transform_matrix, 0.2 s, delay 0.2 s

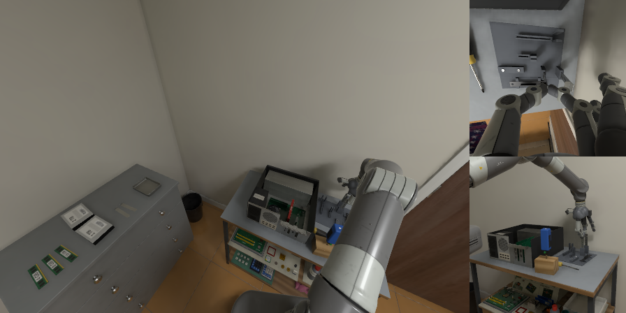R 676 -431 943, 13 -7 -99, 89 -42 15, 0, tips 0 -11 175, 30 101 173, 0 8 178, -30 101 173. Base. Camera 26 166 1701, 79 9 -61, 11 -99 0
matrix: 0.426 0.895 0.134 0.676 0.905 -0.421 -0.065 -0.431 -0.002 0.149 -0.989 0.943; gripper: 0.000; thumb: 0.000 -0.011 0.175; index: 0.030 0.101 0.173; middle: 0.000 0.008 0.178; ring: -0.030 0.101 0.173
base: 0.000 0.000 0.000

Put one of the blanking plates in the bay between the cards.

matrix: 0.426 0.893 0.144 0.676 0.905 -0.419 -0.073 -0.431 -0.005 0.162 -0.987 1.000; thumb: 0.000 0.002 0.169; index: 0.030 0.097 0.175; middle: 0.000 -0.012 0.167; ring: -0.030 0.097 0.176
